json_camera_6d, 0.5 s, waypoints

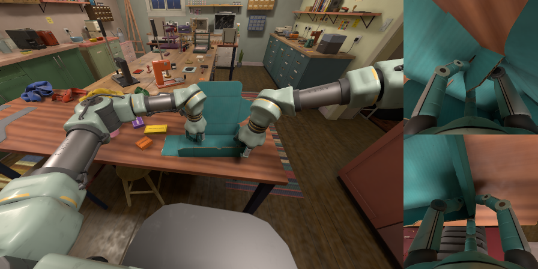R 171 68 559, -6 62 79, 71 57 -40, 12, tips 0 -13 145, 14 9 146, -11 7 146. L -22 22 644, 3 61 79, 28 -76 58, 0, tips 0 6 146, 9 -4 145, -4 -3 145. Base. Camera 471, 0 -73 -68
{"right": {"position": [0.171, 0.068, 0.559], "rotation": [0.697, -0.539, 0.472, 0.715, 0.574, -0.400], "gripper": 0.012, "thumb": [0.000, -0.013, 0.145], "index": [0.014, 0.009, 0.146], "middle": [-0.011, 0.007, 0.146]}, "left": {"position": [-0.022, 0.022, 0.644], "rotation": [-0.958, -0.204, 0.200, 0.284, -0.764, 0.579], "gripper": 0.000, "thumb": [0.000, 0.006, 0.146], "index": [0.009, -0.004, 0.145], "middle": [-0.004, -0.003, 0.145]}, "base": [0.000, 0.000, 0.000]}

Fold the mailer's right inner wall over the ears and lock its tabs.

{"right": {"position": [0.171, 0.067, 0.560], "rotation": [0.697, -0.539, 0.473, 0.715, 0.574, -0.399], "gripper": 0.016, "thumb": [0.000, 0.007, 0.133], "index": [-0.018, -0.010, 0.121], "middle": [0.019, -0.007, 0.123]}, "left": {"position": [-0.023, 0.026, 0.648], "rotation": [-0.954, -0.217, 0.208, 0.299, -0.755, 0.584], "gripper": 0.006, "thumb": [0.000, -0.003, 0.139], "index": [-0.006, 0.004, 0.135], "middle": [0.007, 0.004, 0.135]}, "base": [0.000, 0.000, 0.000]}
